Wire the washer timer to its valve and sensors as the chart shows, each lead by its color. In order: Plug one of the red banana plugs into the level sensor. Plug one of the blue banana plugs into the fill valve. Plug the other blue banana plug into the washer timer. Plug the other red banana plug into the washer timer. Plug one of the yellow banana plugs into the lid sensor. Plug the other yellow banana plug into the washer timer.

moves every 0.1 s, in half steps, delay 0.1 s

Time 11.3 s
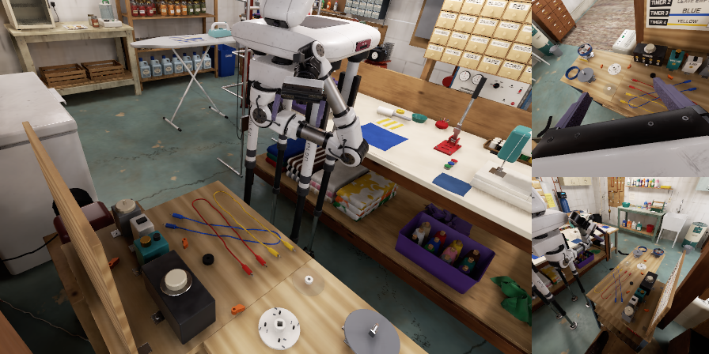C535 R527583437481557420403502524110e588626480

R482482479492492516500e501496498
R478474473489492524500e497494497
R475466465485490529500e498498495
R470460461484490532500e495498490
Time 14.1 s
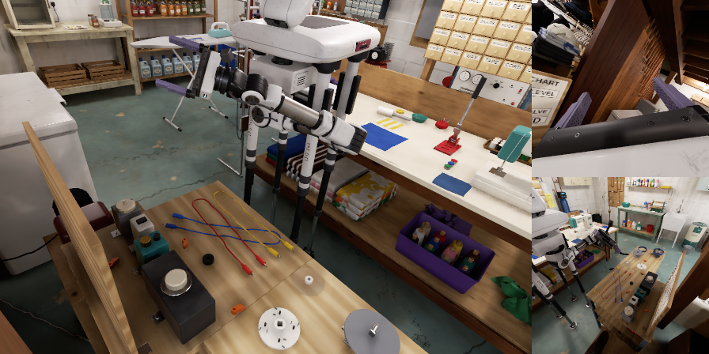C535 R441555440402480495510431571110e576606464

R479634488500492432500e492462499
R493624485493484433500e492462499
R505608481485478437500e489456500
R516590474481474442500e487456500
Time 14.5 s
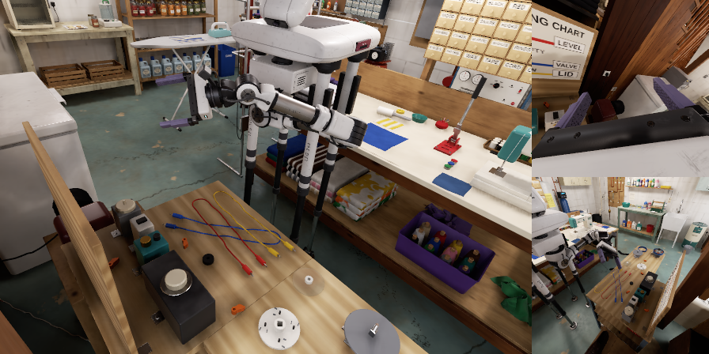C535 R437582437405527488473435571110e575600464

R528572466477470447500e487454501
R535552458475466452500e487460500
R542532451474462461500e485460501
R544514450473460469500e487464501
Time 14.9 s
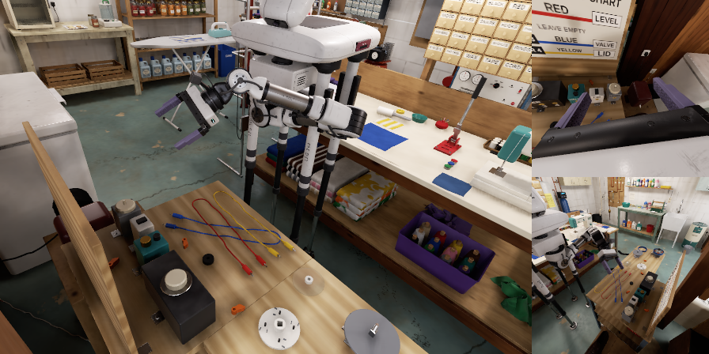C535 R443595429426555462438463569110e572592464

R543498452473462475500e487466501
R542486456473464481500e487468501
R540478462474466488500e489474502
R535472468476468491500e489474502
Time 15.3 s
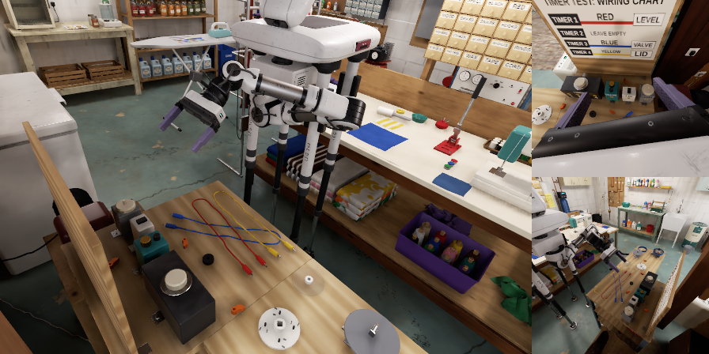C535 R453594419449555434417487554110e570585464

R533470474477472494500e489478502
R527468478478476496500e490478503
R525470484481480499500e493486502
R519474488485484501500e493488502
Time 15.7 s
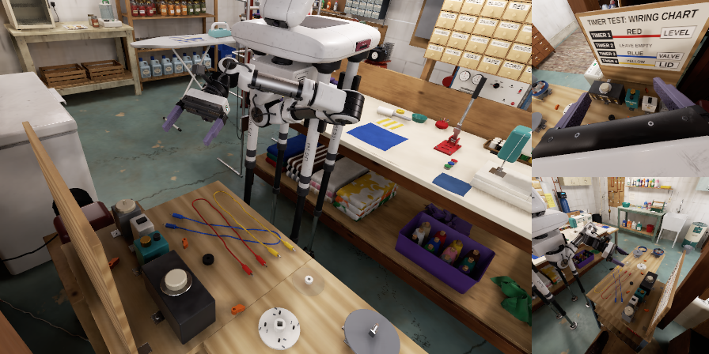C535 R459588414465545417407498538110e568581465

R514480492489488502500e495490502
R508486495491492501500e496492500
R505492498496494500500
hold
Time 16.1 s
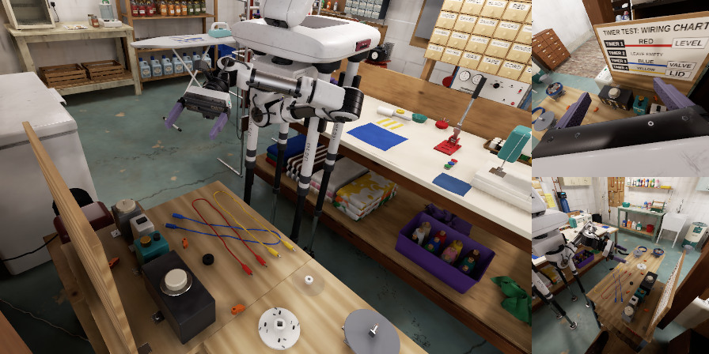C535 R462584413472538412405500530110e567579465

hold
R508516495
R517536489503498499488
R529560481507488498500
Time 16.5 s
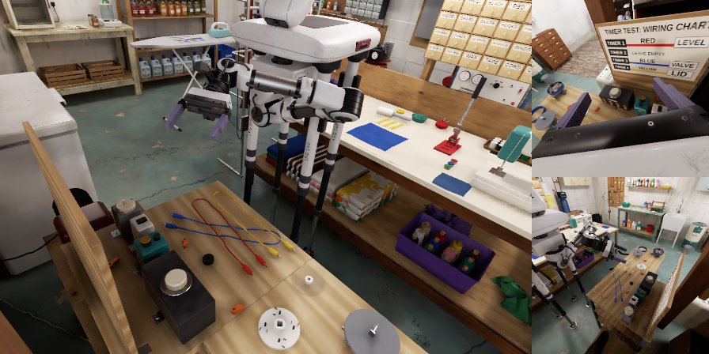C535 R463586412473538411404500529110e567579465

R535576475512480496476
R535578475515474495500
R532572476518470496467e479510475
R532566478520468499500e473514471
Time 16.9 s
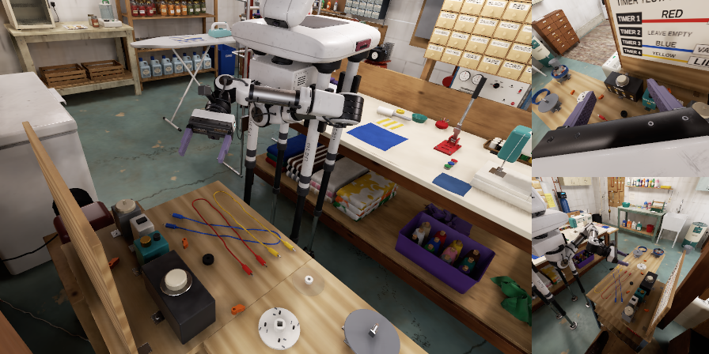C535 R470601407487546412401500515083e568582464

R529566479520468499481
R529566479520468499500
R531566480521468501485
R531564480520466503500
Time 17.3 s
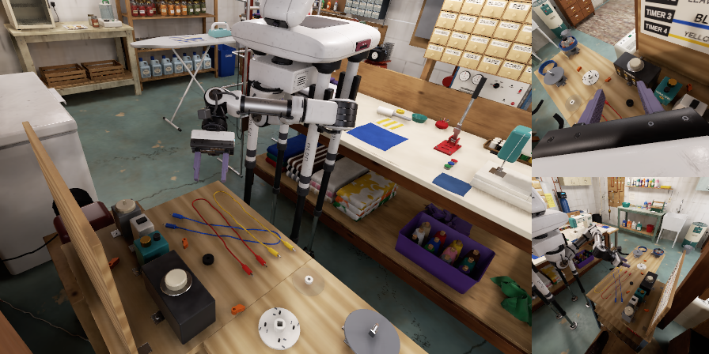C535 R476615403507558419400500492050e563584458

R531564480520468503490
R529564479518468503500
R529566479519468505495
R529566479519468507500
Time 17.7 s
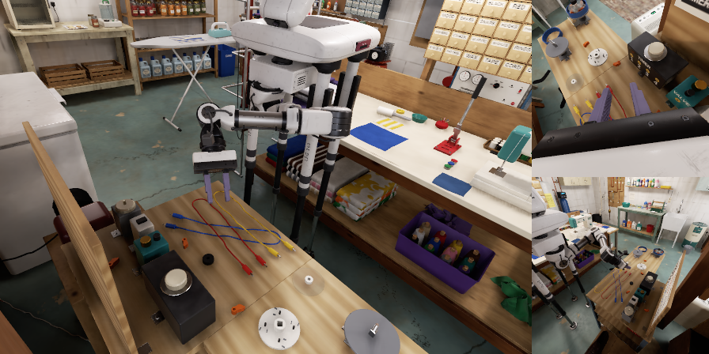C535 R483628398523569431405500469029e559589453

R529564479518468509500e491512490
R532564478518468509500e491500495
R534562476516468508500e494510493
R535570475515470510500
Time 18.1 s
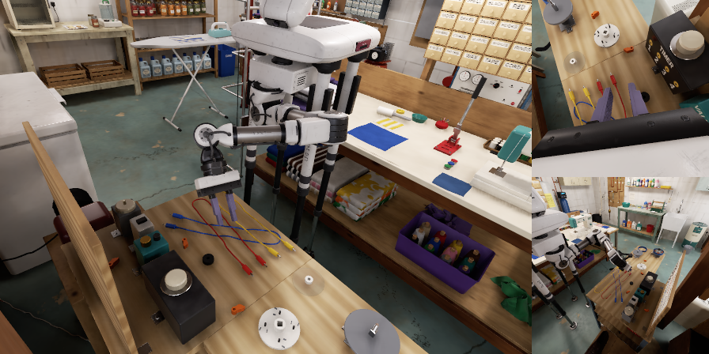C535 R489642394533578447415500448029e556592451

R538574472515472512500
R539572470510478508500
R536562471505488504500
R527548478501496503500
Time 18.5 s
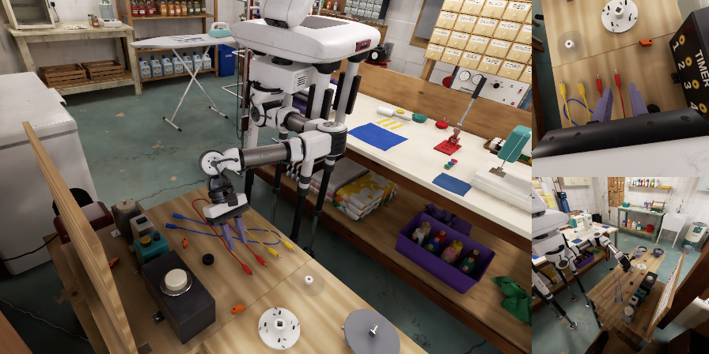C535 R497657388536585461426501433029e557600449

R518530485
R510516491500500500500
R506508496
R503504499
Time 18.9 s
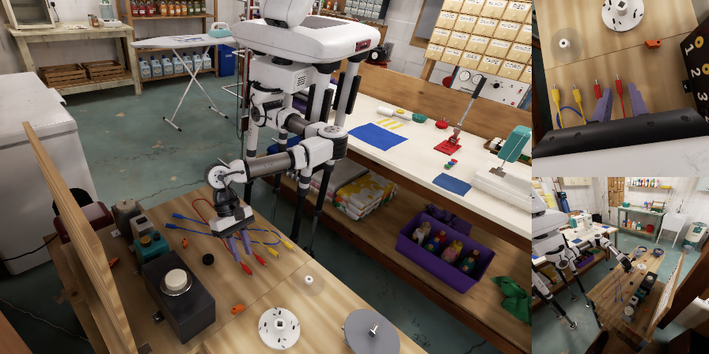C535 R501662385536585462426500432029e559604450

hold
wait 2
R503504499
R503508499
R505512498
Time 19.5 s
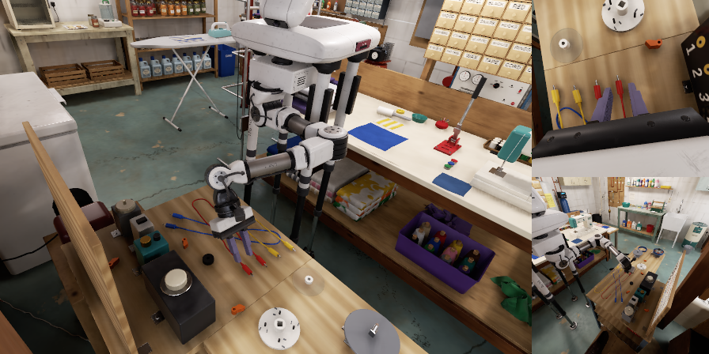C535 R501663385536585461426500432029e559604450

R504510500
R504510500
R503510499500502500500
R505510498
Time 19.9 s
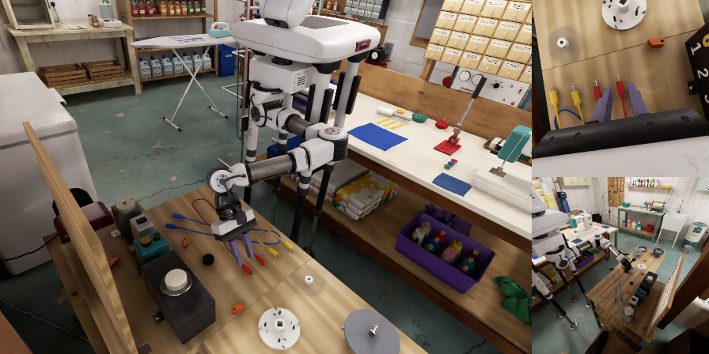C535 R502665385536585462426500432029e559605450

R505510498
R505510498
R505510498
R504510500500502500500
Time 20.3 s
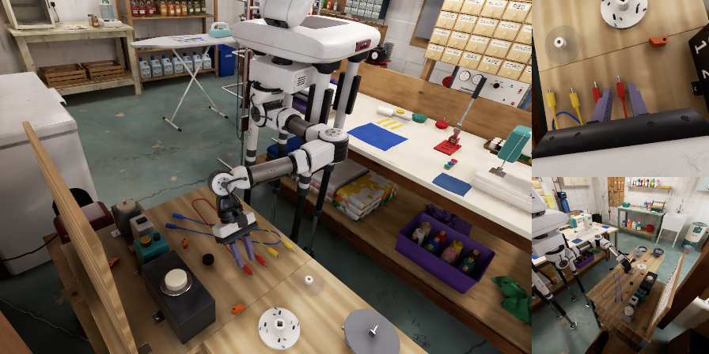C535 R503667384535585461426500433029e560606450

R504510500
R503512499
R503512499
R500512500
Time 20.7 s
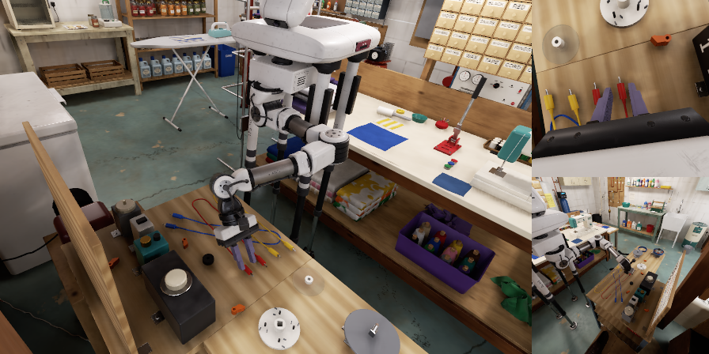C535 R504669384535585461425500434029e561607451

R502510501
R500510500
R501512498
R500512500
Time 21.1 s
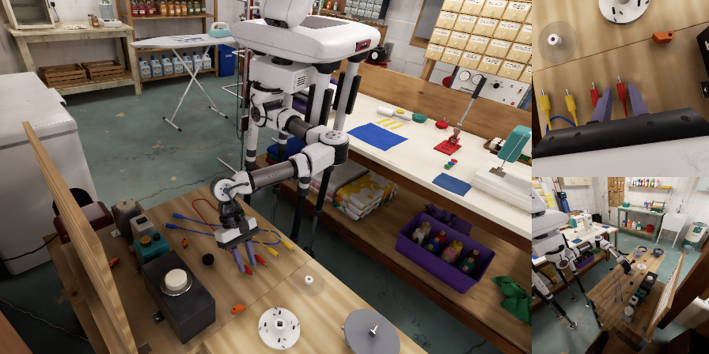C535 R504672384535585461425500434029e561609451

R500510500
R500508500
R500508500
R500508500
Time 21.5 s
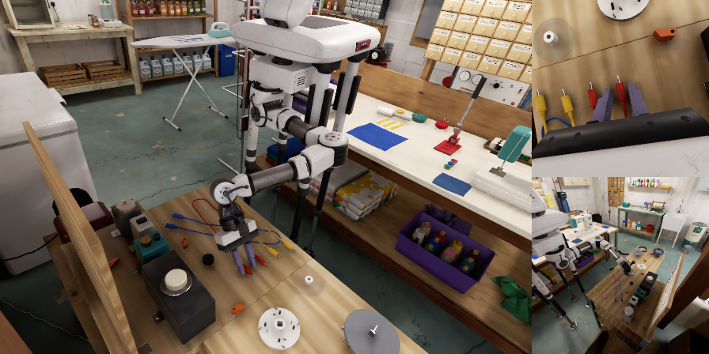C535 R504674384535585461425500434029e561610450

R500506500
R500500500
hold
hold
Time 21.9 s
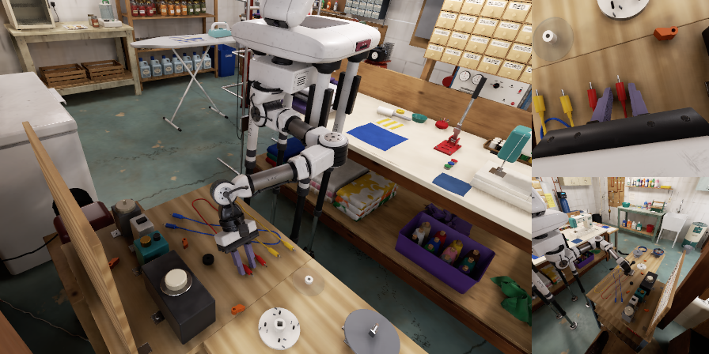C535 R504674384535585461425501434028e561610450

hold
hold
hold
R500500500500500500471
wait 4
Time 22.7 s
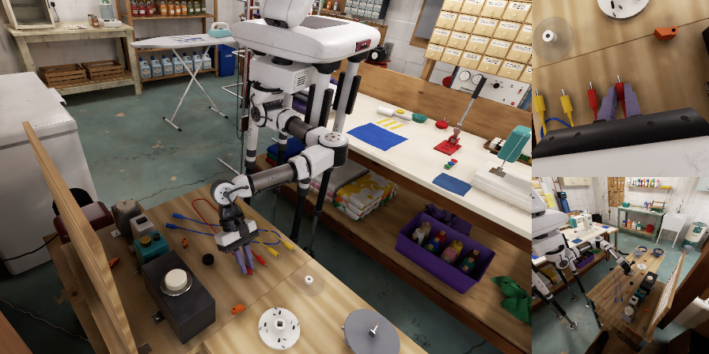C535 R504674384535585461425501434013e561610450

hold
R500498500
R497486501
R494468504
R487442512500502500500
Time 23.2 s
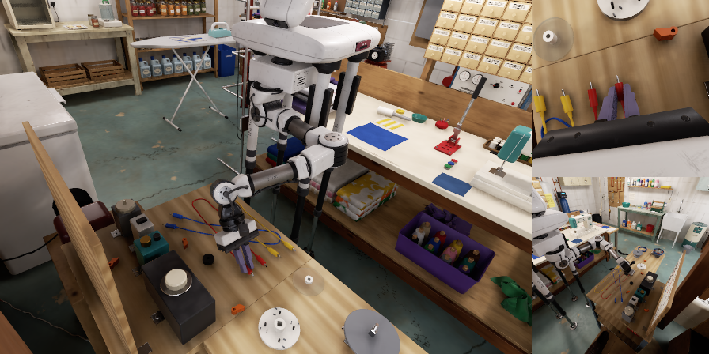C535 R504673384535585461425500434013e561609450

R480420518500506500500
R468414529500516500500
R456422539500526500500
R449442545500534500500
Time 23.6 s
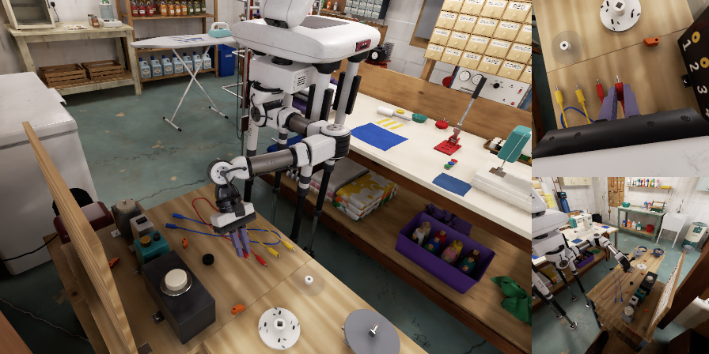C535 R500659388533585459422500438013e561602451

R447462544500538500500
R447480544502538501500
R447492546502538501500
R446500548500538500500
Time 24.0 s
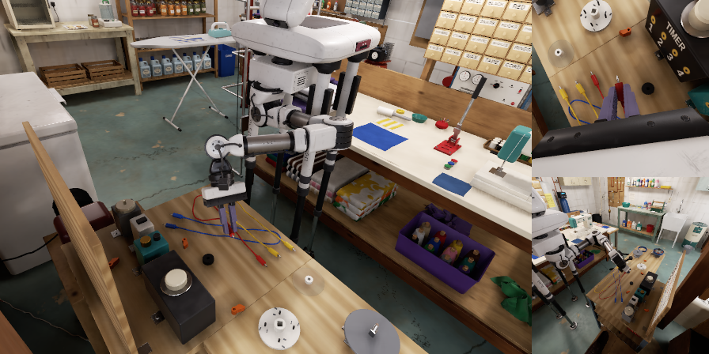C535 R489650397521585452408500460013e562597453

R444504547500538500500
R445504546500538500500
R445504546500540500500
R446504548502540501500
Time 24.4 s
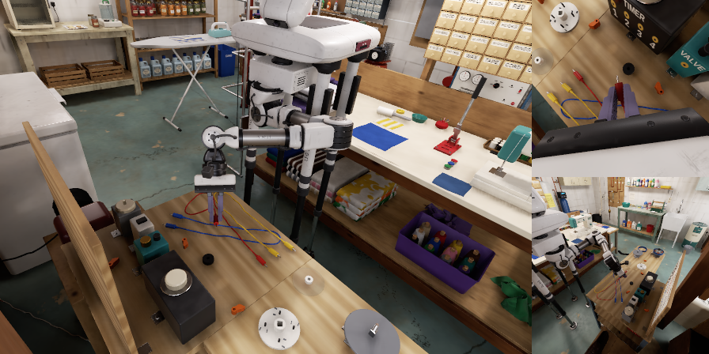C535 R477650407508585448401501486013e561597453

R446506548502538501500
R446506548500538500500
R446504548500538500500
R446504548500538500500
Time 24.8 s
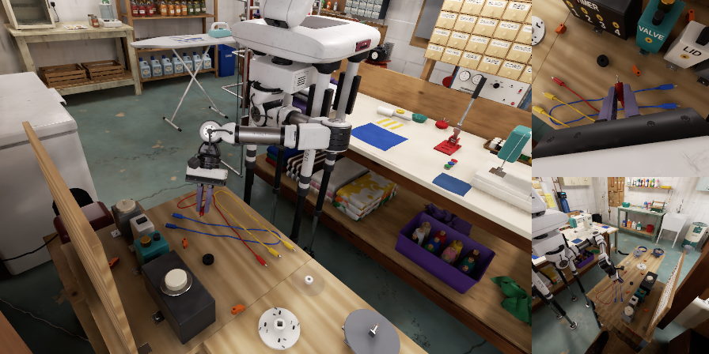C535 R466651416493585448401501514013e560598451

R445504546502538501500
R445504546500538500500
R446504548500540500500
R444506547500540500500
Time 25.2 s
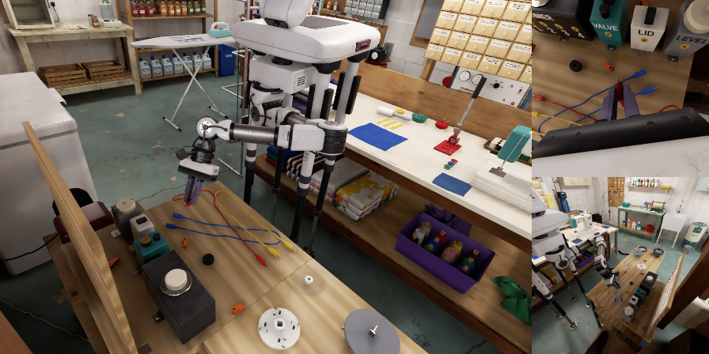C535 R454652426480585452409501540013e556600449

R445508546502538501500
R434516546501536503500
R424526544499534502500
R426538522500526500500
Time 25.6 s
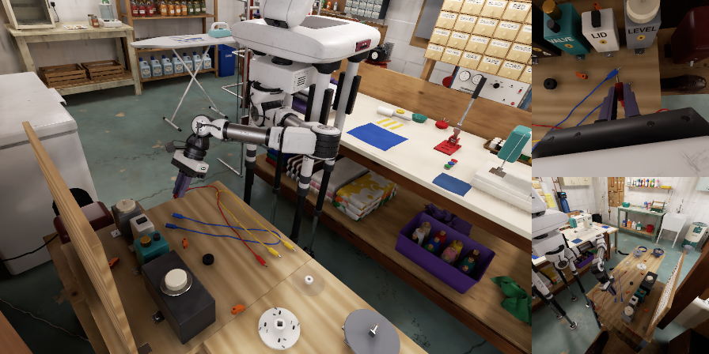C535 R442654436467586460423500564013e550602445

R441548493500516500500
R458542474
R471524474
R483510483
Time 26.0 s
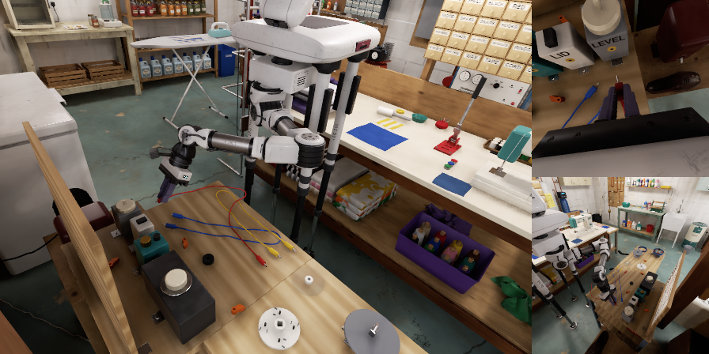C535 R429662436462585464432501574013e540607440

R491504490
R496500494
hold
hold
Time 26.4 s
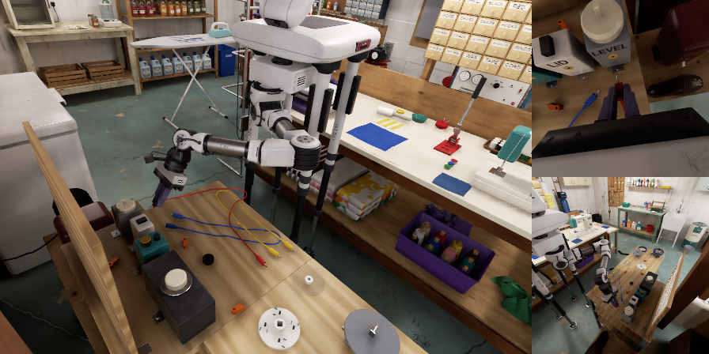C535 R427664433462585464432501574013e537608439

hold
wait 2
R497500497
R494500493
R490500492
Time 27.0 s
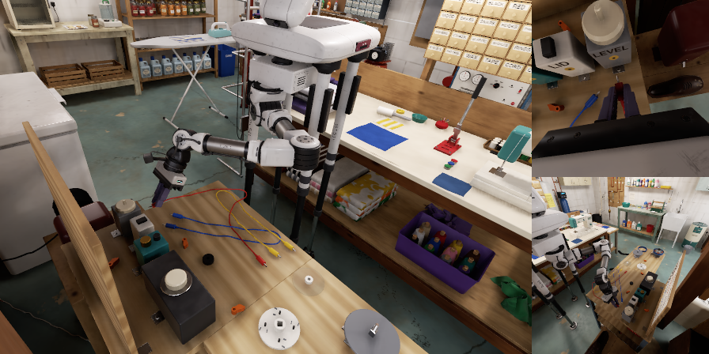C535 R426664433462585464432501573013e537608439

R490500492
R492500493
R492500493
R492500493500498500500
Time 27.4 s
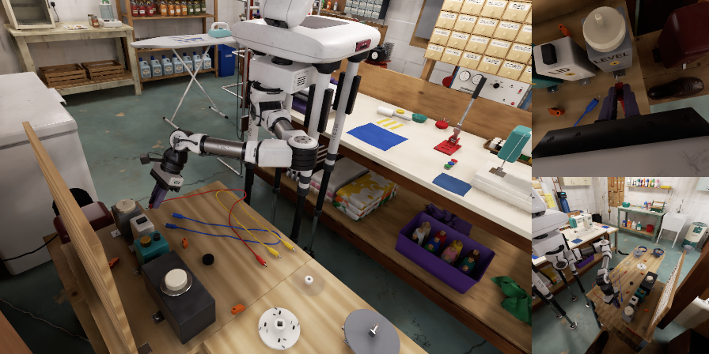C535 R424664431462585464432501573013e535608439

R492500493
R492500493
R492500493
R492500493
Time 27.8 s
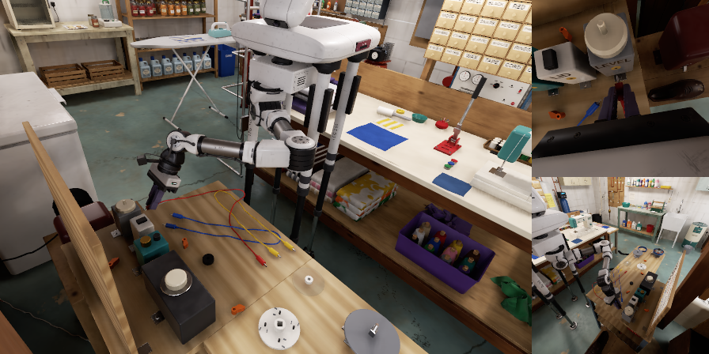C535 R423664430462585464432501573013e534608438

R492500493
R492500493
R493500491
R491500490
